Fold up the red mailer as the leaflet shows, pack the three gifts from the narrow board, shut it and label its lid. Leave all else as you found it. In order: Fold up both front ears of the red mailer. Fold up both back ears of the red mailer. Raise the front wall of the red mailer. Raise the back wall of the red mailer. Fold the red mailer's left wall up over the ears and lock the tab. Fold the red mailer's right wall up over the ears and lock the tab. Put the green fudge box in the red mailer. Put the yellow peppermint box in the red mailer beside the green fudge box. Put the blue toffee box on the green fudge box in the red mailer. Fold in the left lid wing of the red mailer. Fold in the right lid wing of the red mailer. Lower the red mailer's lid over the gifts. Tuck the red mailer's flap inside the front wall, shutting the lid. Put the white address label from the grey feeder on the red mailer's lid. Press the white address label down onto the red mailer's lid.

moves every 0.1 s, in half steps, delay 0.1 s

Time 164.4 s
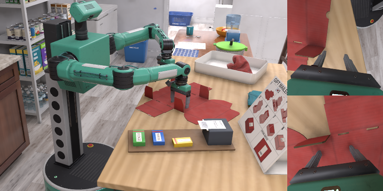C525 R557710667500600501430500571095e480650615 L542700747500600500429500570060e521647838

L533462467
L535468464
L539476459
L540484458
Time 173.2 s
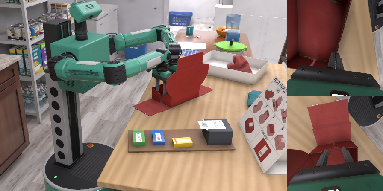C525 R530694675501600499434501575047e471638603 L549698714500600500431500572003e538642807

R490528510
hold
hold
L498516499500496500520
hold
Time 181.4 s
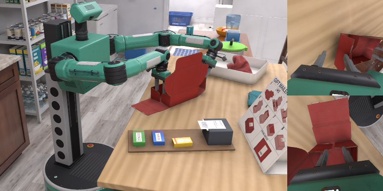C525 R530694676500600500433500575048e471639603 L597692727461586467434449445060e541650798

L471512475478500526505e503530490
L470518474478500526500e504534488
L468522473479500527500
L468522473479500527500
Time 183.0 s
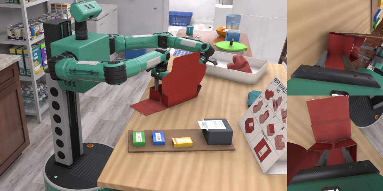C525 R529694677499600501433499574046e471639603 L578692711456579457438439452051e540653804

L478522476515498471500e497488508
L478526476514498473500e499490502
L480528480512498474500
L492506491508498481500
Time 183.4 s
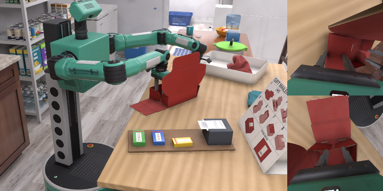C525 R529694677499600501433499574046e471639603 L574694707475590465428459445052e539649805

L495500496502500491500
hold
hold
L491510495506500489497
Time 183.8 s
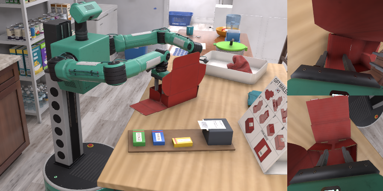C525 R529694677499600501433498574046e471639603 L573695706483593468425467443052e539647806

L486518492512498479493
R499526494 L488524493514498473500
L492528497512498474491
L497532500510496475500
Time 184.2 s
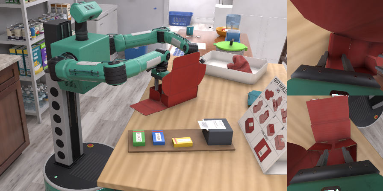C525 R529694677499600501433498574046e471639603 L572697706496596473422480440046e538645806

L498542503508496476492
L501550506508496483500
L501552506506498492485
L507534508502500497500
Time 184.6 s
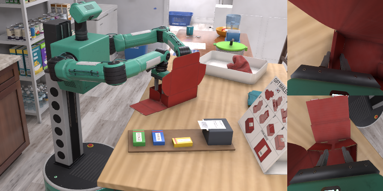C525 R529694677499600501433498574046e471639603 L572703707514597479423498437032e538645807

L505530506500500500490
L511530509498500499490
L513530510500500497490
hold
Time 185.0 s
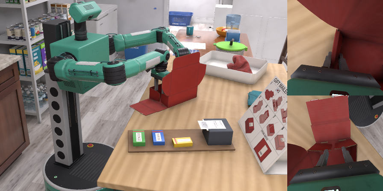C525 R528694677499600501433499575046e471639603 L573704707516596478422499437023e538646808

L513530510
hold
hold
L513530510505498496510
hold
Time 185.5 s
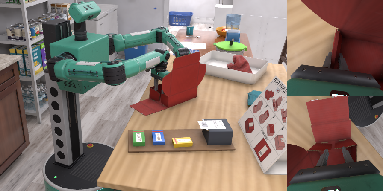C525 R528694677499600501433499575046e471639603 L573704707516596476422498437022e537647809

hold
hold
L505512504504500498500e502492494
L496512499507500501500e506492482
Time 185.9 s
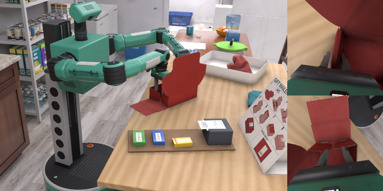C525 R528694677499600501433498574046e471639604 L573707708516596477423498437034e538647809

L494510498507498501485
L502506501504498498500
L512500507501500496480
L515500509499500494500
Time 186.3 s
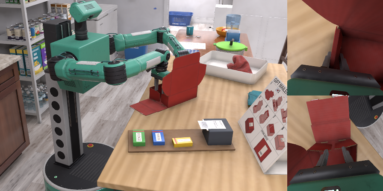C525 R529694677499600501433498574046e472639604 L572708707515597479423498437026e538646807

L515500509498500493490
L514500508501500493490
L511502506502500494491
L511502506504498495491
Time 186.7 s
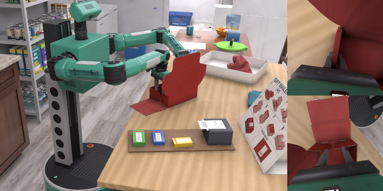C525 R529694677499600501433498574046e471639603 L573708708516596477422498437018e538647809

L509502505502498497491
hold
L509502505502500494492
L508502503502500494492
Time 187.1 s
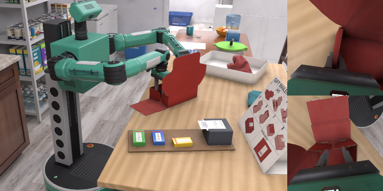C525 R529694677499600501433498574046e471639603 L573708708516596478423498437013e538647809

L506502502502500497494
L503502502501500498495
L503502502501500498495
L503502502501500498495
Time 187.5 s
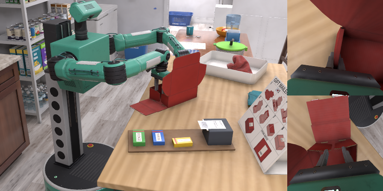C525 R529694677499600501433498574046e471639603 L574708709517596478423500437009e538647809

hold
L503504500497500498508
L505506496487500490500
L506510495476500482500
L506514495473500479500
